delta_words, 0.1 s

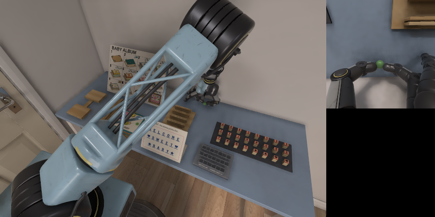R 220 721 716, 1 100 9, -87 -3 49, 13, tips 0 -21 158, 30 110 168, 0 16 160, -30 116 165. Base. Camera 1540, -3 73 68, 100 4 0

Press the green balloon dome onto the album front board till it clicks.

R left 23 up 36 near 16 cw 10 close 13t500504498i500504498m500494497r500500500 B500500500
